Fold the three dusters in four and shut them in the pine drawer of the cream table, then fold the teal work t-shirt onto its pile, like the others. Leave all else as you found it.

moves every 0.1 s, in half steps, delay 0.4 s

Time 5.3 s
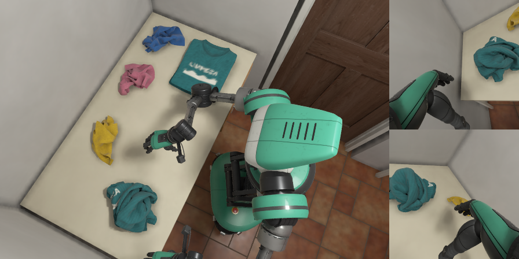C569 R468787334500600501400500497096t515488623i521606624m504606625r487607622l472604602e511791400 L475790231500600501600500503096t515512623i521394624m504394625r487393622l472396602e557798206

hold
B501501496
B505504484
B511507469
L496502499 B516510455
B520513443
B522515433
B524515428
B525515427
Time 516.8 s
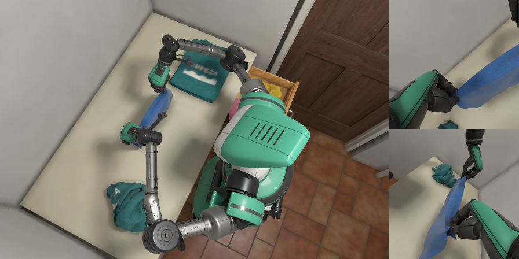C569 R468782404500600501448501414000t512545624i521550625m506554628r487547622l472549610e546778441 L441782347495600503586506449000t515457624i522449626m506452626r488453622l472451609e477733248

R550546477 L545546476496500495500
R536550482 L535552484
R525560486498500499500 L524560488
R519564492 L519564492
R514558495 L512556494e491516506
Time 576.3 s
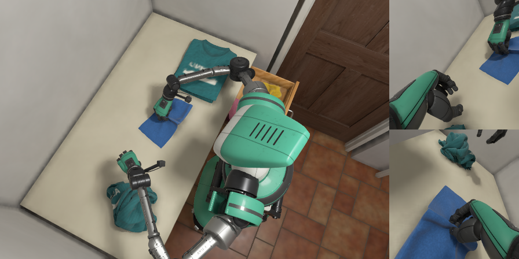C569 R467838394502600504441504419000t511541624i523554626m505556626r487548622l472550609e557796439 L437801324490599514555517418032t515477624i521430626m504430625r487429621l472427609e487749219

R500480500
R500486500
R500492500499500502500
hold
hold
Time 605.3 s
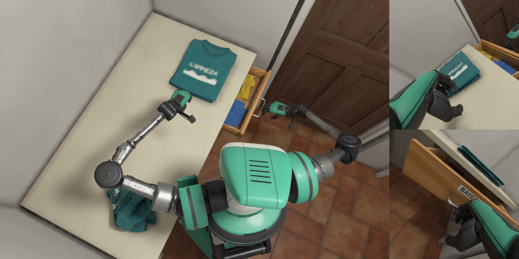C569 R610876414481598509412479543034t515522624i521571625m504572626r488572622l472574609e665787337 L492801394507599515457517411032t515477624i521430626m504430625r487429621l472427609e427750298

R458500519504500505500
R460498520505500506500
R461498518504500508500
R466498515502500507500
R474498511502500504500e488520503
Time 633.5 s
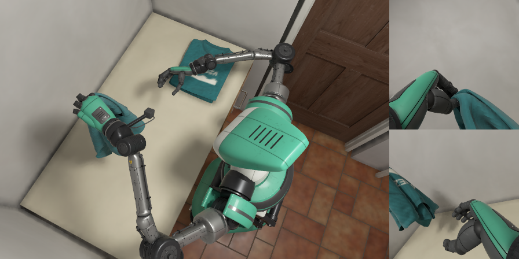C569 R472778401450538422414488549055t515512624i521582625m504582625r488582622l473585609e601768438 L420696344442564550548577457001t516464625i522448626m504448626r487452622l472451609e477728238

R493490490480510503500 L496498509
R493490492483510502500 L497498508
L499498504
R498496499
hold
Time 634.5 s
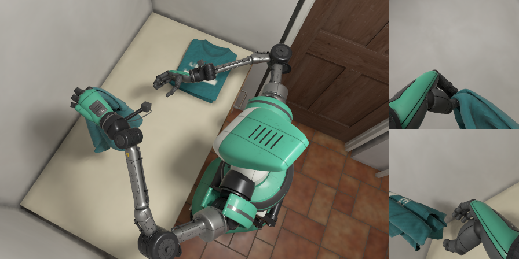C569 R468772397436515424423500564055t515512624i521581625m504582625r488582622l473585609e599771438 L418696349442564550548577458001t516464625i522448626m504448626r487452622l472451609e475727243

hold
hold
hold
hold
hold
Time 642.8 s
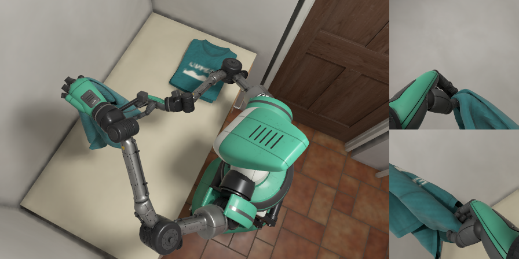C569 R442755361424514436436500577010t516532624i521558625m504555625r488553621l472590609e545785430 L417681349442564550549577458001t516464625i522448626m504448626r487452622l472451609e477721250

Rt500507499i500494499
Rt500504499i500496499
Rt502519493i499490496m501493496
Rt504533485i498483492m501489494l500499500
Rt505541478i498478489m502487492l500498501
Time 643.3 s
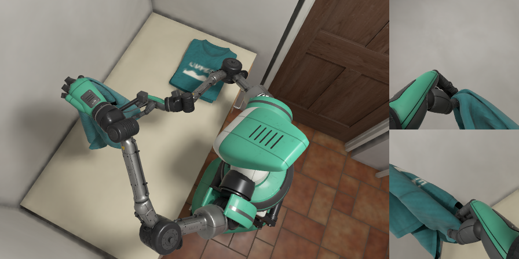C569 R442755361424514436436500577001t515535625i521553626m504549627r488547622l472590609e545785430 L417681349442564550549577458001t516464625i522448626m504448626r487452622l472451609e477721250

Rm503488493l500498501
Rt505538480i495480490l500498501
Rl501499500
hold
hold
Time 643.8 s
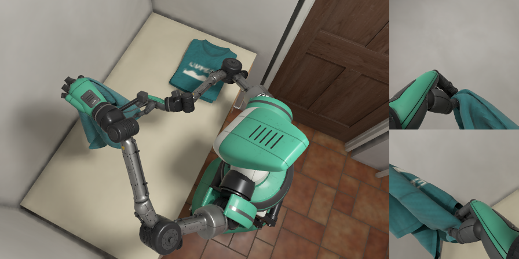C569 R442755361424514436436500577000t515539624i523550626m502548626r488547621l472589609e545785430 L417681349442564550549577458001t516464625i522448626m504448626r487452622l472451609e477721250

Rl500503499
hold
hold
hold
hold
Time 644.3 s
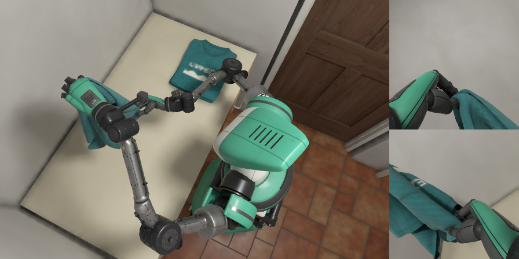C569 R442755361424514436436500577000t514539624i522551626m502548626r488546621l473585610e545785430 L417681349442564550549577458001t516464625i522448626m504448626r487452622l472451609e477721250

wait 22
R505490506 L494502481500502500500
R509478512499500502500 L488504459500504500500
R514462515498498503500 L481508436500506500500
R517450518496496502500e516474515 L477510423500508500500e499530447
R516442519498496503500e514468515 L477512423500510500500e503530450
R512438517496496505500e507470510 L483510430500510500500
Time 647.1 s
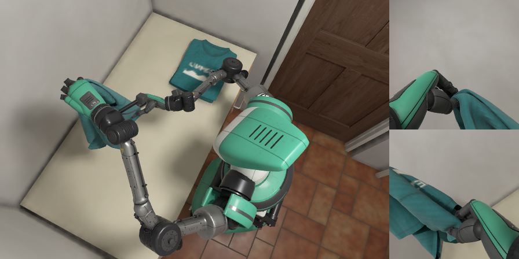C569 R442754362424513436436500577000t514540624i522551626m502548626r488546621l472587610e545785430 L416682346443564550549576458001t516464625i522448626m504448626r487452622l472451609e477721249

R506438512496498505500 L486510442498510499500
R501434506495498506500 L489508452500508500500
R499430502492498507500 L488510456500508500500
R499428502491498508500e482474491 L490510457500510500500
R497424500493498510500e480472493 L491510458500510500500
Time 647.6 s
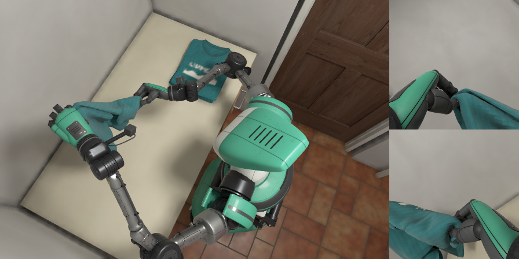C569 R446740366426509434433500575000t514540624i522551626m502548626r488546621l472587610e548779433 L411685328446564555545577454001t516464625i522448626m504448626r487452622l472451609e477729237

R499422502493498510500e480468490 L493510462500508500500
R498420503492500507500 L492510467498508499500
R498416503491500508500 L494506471498510499500
R496418502491498508500 L498508473500510500500
R496418502493498510500e478466486 L498508479500508500500
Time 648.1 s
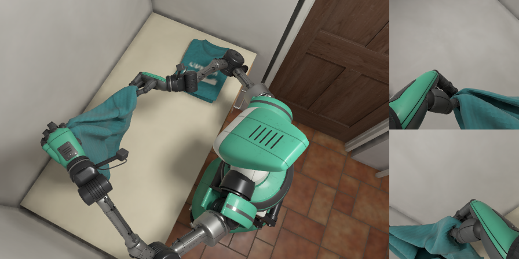C569 R445721366427500432432500573000t514540624i522551626m502548626r488546621l472587610e544773432 L408688316450564559541577451001t517464625i522448626m504448626r487452622l472451609e477735230

R496418502494500508500e481460486 L500506483501508498500
R499420502492500507500e480462483 L503504490500508497500
R499420502491500508500e480466480 L506502495498506499500
R497422500490500510500e478466476 L508502499496504499500
R497422498492500511500e478468476 L509502502497504498500
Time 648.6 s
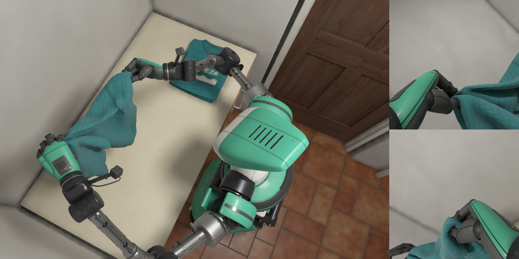C569 R444699367428490431431500572000t514540624i522551626m502548626r488546621l472587610e537764428 L407690310455564562537577448001t517464625i522448626m504448626r487453622l472451609e477739227

R497422498492500511500e479466474 L509502504497504498500
R494426498491500508500e478460469 L508504506497504498500
R494420495491502508500e481454466 L511498508498504499500
R494424491490502510500e482456467 L514502511498504499500
R494424491490500510500 L515504514497504498500
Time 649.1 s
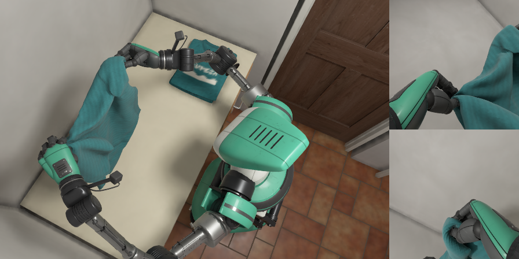C569 R443678367430479432430500572000t514540624i522551626m502548626r488546621l472587610e532754422 L409691309459566563536575444001t517464625i522448626m504448626r487453622l472451609e477740227

R493422492490500510500 L514500518496504499500
R493422492491502508500 L516500522496504499500
R493424490491502508500 L518500526497504498500
R494424488492500511500 L521498528
R496438492493500510500 L518500526498502499500
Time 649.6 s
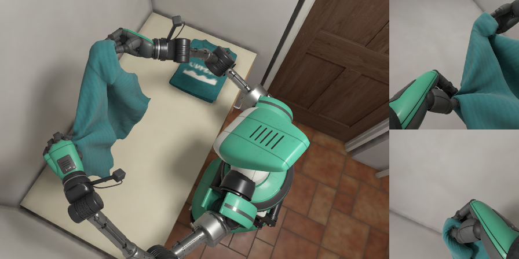C569 R442659365432469434430500572000t514540624i522551626m502548626r488546621l472587610e527743414 L412692311462568563535573442001t517464625i522448626m504448626r487453622l472451609e477739228

R497456498494502505500e503468472 L511500518
R498476499 L506500512498502499500
R500490500 Li496526487
hold
hold
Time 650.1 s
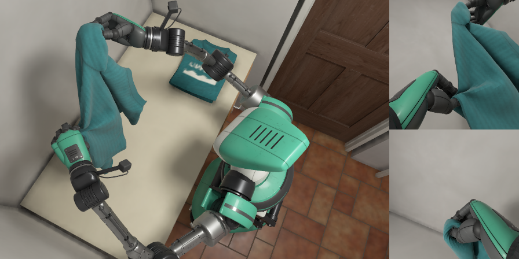C569 R439640362435460436430500572000t514540624i522551626m502548626r488546621l472587610e524732401 L416692318465570562534571439001t517464625i522447626m504448626r487453622l472451609e476738230

hold
hold
Lt502465482i497521490m501507495r500497500l499496501
Lt500487494i499500499m500493499r500489501l498489502
Lt498512499i499483499m500483500r500477502l499478501
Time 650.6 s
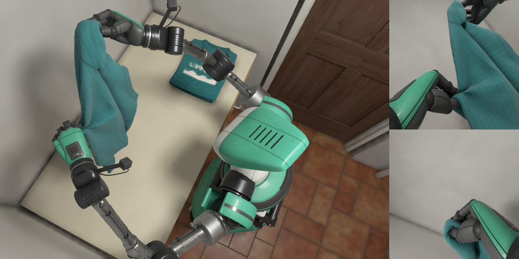C569 R439637362434458437431500572000t514540624i522551626m502548626r488546621l472587610e525729399 L417692320466571562534571438001t517464625i522447626m504448626r487453622l472451609e476737231

Lt498521500i499479499m499481500r500477501l501477499
L501500498t498525500i499480498m500485500r501486499l502485499
Lt499513500i500490499m500490500r500492498l501491499
Lt500504500i500497500r500495499l501495499
Lt500499500i500501500
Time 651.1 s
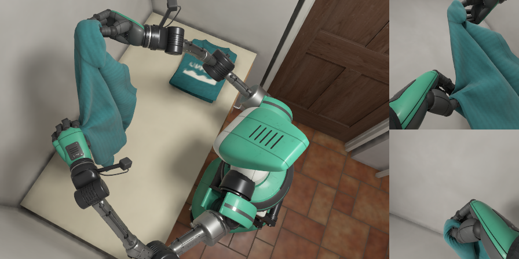C569 R439637362434458437431500572000t514540624i522551626m502548626r488546621l472587610e525729400 L417692319466571562534571438015t516467624i521437626m504436625r487435623l470435611e476737231

hold
Lt500499500
hold
hold
hold
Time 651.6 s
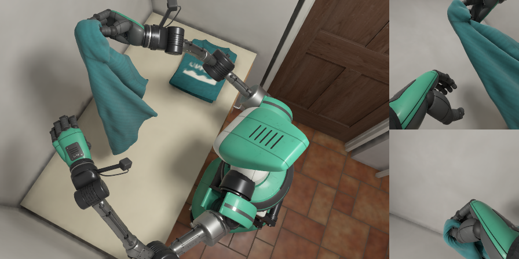C569 R439637363434458437431500572000t514540624i522551626m502548626r488546621l472587610e525729400 L417692319466571562534571438046t515484624i521423625m504423625r487423622l473421609e476738231

hold
hold
hold
hold
hold
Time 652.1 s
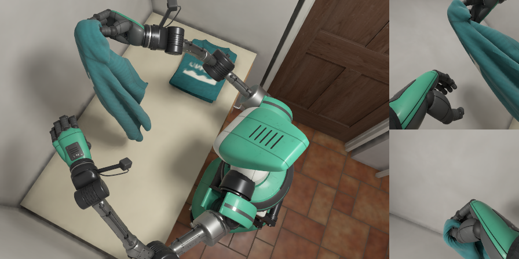C569 R439637363434458437431500572000t514540624i522551626m502548626r488546621l472587610e525729400 L417692319466571562534571438045t515483624i521423625m504423625r487423622l473421609e476737231

hold
hold
hold
hold
L500502487
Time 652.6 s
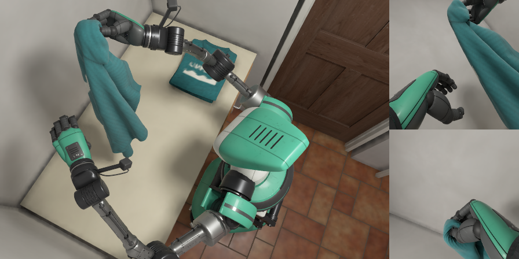C569 R439637362434458437431500572000t514540624i522551626m502548626r488546621l472587610e525729400 L417692319466571562534571438045t515483624i521423625m504423625r487423622l473421609e476737231

L498506473
L495510456500502500500
L493512442500504500500e512514474
L494512438
L494512438500504500500
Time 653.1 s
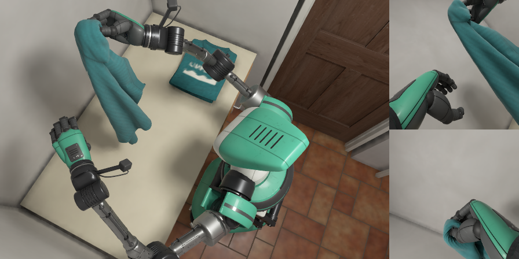C569 R439637363434458437431500572000t514540624i522551626m502548626r488546621l472587610e525729400 L417693318466571562534571438045t515483624i521423625m504423625r487423622l473421609e476738230

L493512440
L493514440498504499500
L494510451
L496508465500502500500
L499502482
